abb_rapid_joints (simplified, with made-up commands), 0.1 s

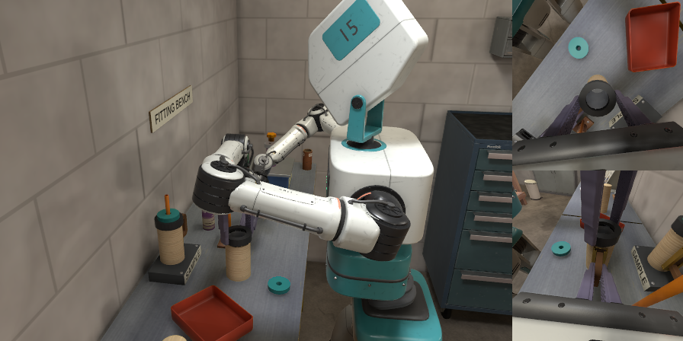R joints 95 70 -118 121 -45 31 -72, 375 -104 79, 7 82 -57, 100 -9 0, 12. L joints 105 8 -96 97 -76 84 -131, 382 -32 134, 1 0 -100, 63 78 0, 77. Torso joints 356. Base. Camera 161 956 748, 15 -91 -39, -99 -16 -1
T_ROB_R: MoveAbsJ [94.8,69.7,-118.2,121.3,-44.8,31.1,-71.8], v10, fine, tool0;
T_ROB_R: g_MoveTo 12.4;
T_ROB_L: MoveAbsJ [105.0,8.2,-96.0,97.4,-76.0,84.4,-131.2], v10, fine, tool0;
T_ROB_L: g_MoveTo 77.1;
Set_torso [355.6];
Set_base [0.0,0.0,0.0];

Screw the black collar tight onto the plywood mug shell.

T_ROB_R: MoveAbsJ [94.8,69.7,-118.2,121.2,-44.7,31.0,-71.8], v10, fine, tool0;
T_ROB_R: g_MoveTo 0.0;
T_ROB_L: MoveAbsJ [103.7,8.3,-95.0,97.5,-77.2,85.3,-145.0], v60, fine, tool0;
T_ROB_L: g_MoveTo 73.3;
Set_base [-0.2,0.0,0.0];
